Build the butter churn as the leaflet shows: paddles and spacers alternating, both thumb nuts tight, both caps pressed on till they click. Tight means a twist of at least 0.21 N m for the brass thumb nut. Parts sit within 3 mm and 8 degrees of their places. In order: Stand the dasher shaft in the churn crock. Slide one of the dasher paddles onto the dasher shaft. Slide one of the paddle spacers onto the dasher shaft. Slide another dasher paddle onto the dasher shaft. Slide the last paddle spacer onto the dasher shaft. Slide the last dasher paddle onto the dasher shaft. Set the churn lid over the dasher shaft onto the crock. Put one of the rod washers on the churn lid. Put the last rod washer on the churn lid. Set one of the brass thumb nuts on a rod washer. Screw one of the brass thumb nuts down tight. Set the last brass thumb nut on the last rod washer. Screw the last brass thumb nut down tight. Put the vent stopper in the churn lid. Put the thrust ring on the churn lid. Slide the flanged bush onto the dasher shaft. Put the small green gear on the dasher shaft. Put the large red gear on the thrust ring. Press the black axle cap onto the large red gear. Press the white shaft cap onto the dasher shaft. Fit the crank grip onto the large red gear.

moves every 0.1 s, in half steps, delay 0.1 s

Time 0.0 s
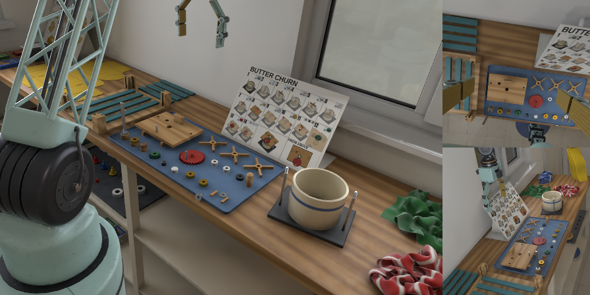C532 R486589573500600500576500435176e455466466

hold
B500496500
B500484500
B500469500
B500456500
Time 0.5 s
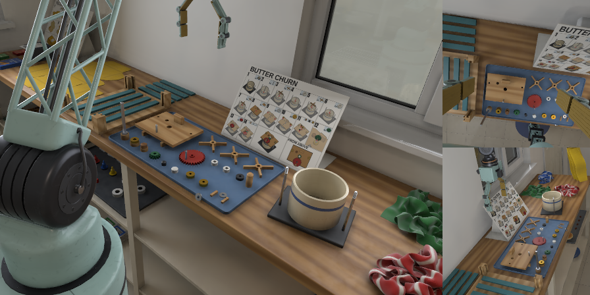C532 R490589569501600500576499435176e460466462

B500449500
B500448501
B500452501
B500461500
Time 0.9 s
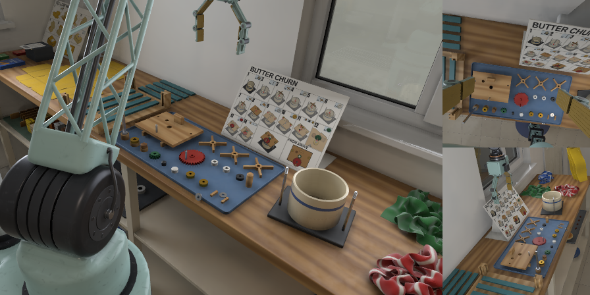C532 R507589555500600500576500435176e476466448

B500474500
B500489500
hold
hold
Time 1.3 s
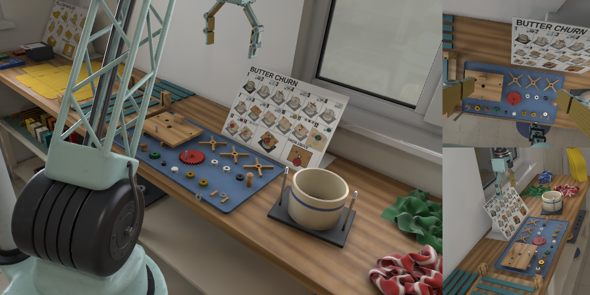C532 R512589551499600501576501435176e482466443

hold
hold
hold
R480508498500500500460
R457516496500500500460
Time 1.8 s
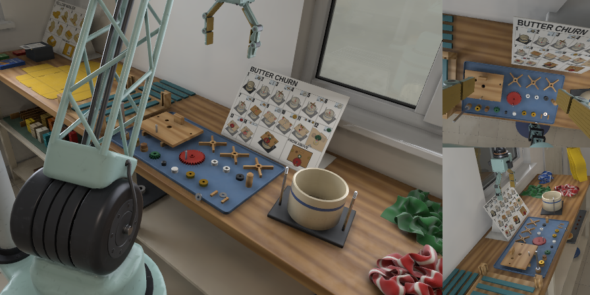C532 R512589551500600500576500435176e481466443

R429524495500500500460
R413528493500500500460
R403532492500500500460
R400532490500500500460
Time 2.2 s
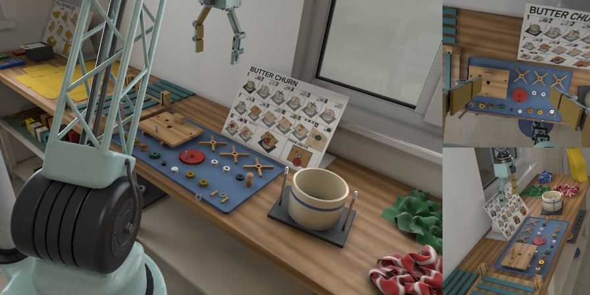C532 R496595549500600500576500435137e473464443

R400534490500500500460
R401534492500500502460
R401534492500500502460
R401534492498500502460
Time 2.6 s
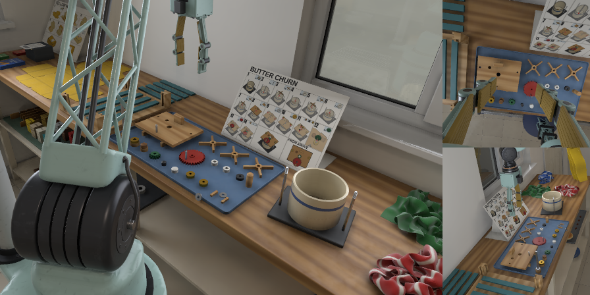C532 R474602547501600500576499435080e462463443

R399534492500500504460
R401536492500500504471
R402534490
R400534490
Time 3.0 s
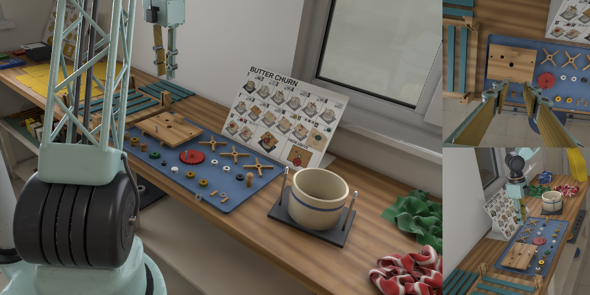C532 R455609545501600500576499435030e454464444

R401536492
R401536492
R407542493
R417546492
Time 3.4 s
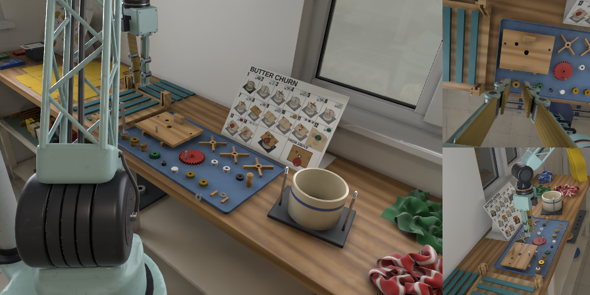C532 R431618543501600500576499435029e441467447

R439548494
R460546498
R480540498
R492528499
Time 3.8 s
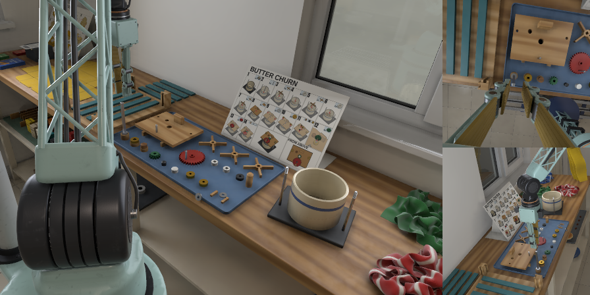C532 R419628542501600500576499435029e435471451

R500512498
hold
hold
hold
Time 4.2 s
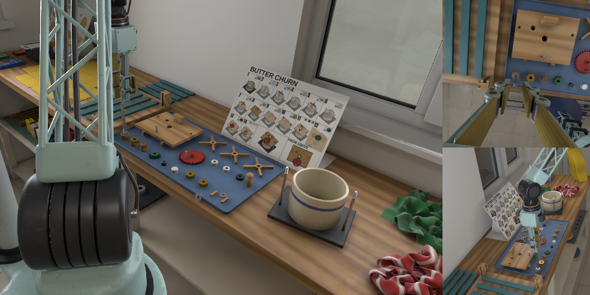C532 R419631542500600500576500435029e435471452

hold
hold
R498500502
hold
hold
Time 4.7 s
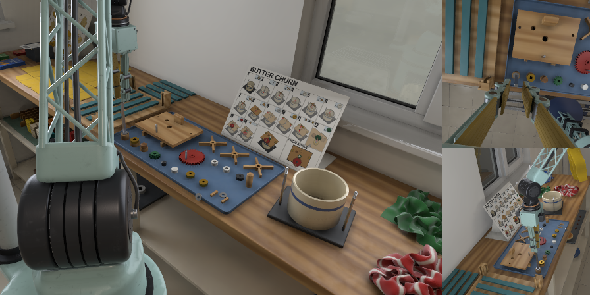C532 R418631542500600500576500435029e435471452

hold
R500518500
R498534500
R498542500
